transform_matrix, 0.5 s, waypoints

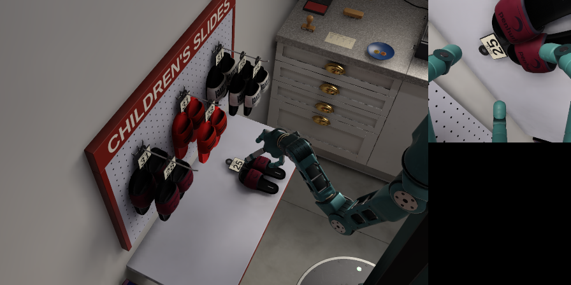R 388 -396 117, 42 -27 -87, 11 96 -25, 97, tips 0 -56 153, 50 29 153, -48 28 153. Camera 637 563 1444, -6 -61 -79, -99 10 -1
matrix: -0.901 0.105 0.421 0.388 -0.014 0.963 -0.271 -0.396 -0.433 -0.250 -0.866 0.117; gripper: 0.097; thumb: 0.000 -0.056 0.153; index: 0.050 0.029 0.153; middle: -0.048 0.028 0.153

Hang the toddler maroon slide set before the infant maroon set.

matrix: -0.960 0.071 0.273 0.403 0.021 0.984 -0.179 -0.394 -0.281 -0.166 -0.945 0.086; gripper: 0.096; index: 0.051 0.029 0.153; middle: -0.048 0.027 0.153
